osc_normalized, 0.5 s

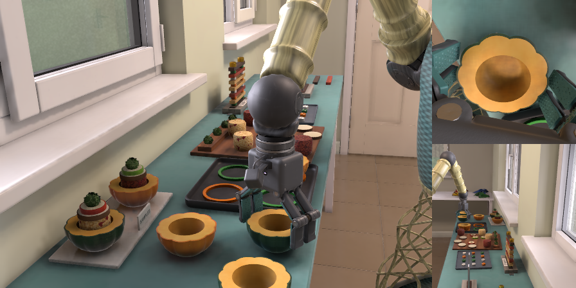R 724 122 30, -1 0 -100, 26 -96 -1, 112. Camera 1085 738 431, -36 -88 -32, -92 39 -4

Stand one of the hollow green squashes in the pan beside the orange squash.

[-0.003, -0.001, -0.006, 0.000, 0.000, 0.000, -0.72]
